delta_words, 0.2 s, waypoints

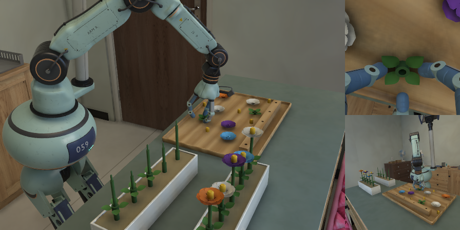R 91 676 1272, -20 98 1, -53 -10 -84, 45, tips 0 -30 146, 26 16 146, -27 15 146. Base. Camera 699, -2 46 89, 100 3 0

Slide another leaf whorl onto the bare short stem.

R down 2 tipaway 0 close 8t500504500i497497500m504498500 B500500500
